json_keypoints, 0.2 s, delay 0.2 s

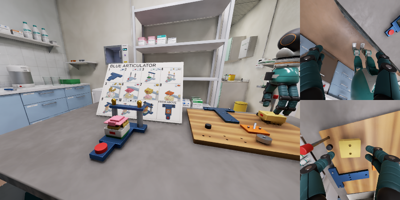R 337 -635 82, 0 0 -100, -65 76 0, 77, tips 0 -48 145, 12 46 147, -12 46 147. L 398 228 232, 0 0 -100, 0 -100 0, 126, tips 0 75 145, 12 -74 147, -12 -74 147. Base. Head -24 14. Camera 193 -38 205, 88 -39 -25, -41 -91 0
{"right": {"points": [337.3, -635.4, 201.7, 369.1, -672.1, 81.7, 305.9, -598.8, 81.6], "thumb": [0.0, -47.5, 145.1], "index": [11.5, 46.3, 146.9], "middle": [-11.5, 46.5, 146.6]}, "left": {"points": [398.2, 227.8, 351.8, 398.2, 154.5, 231.9, 397.8, 300.6, 231.7], "thumb": [0.0, 75.1, 145.4], "index": [11.5, -74.1, 146.5], "middle": [-11.5, -74.1, 146.5]}, "base": [0.0, 0.0, 0.000], "head": [-0.419, 0.250]}

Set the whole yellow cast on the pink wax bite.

{"right": {"points": [337.3, -635.2, 198.7, 369.0, -672.0, 78.8, 306.0, -599.0, 78.5], "thumb": [0.0, -47.6, 145.1], "index": [11.5, 46.2, 147.0], "middle": [-11.5, 46.4, 146.7]}, "left": {"points": [398.1, 227.7, 351.9, 398.1, 154.4, 232.0, 397.7, 300.5, 231.8]}, "base": [-0.1, 0.1, 0.000]}
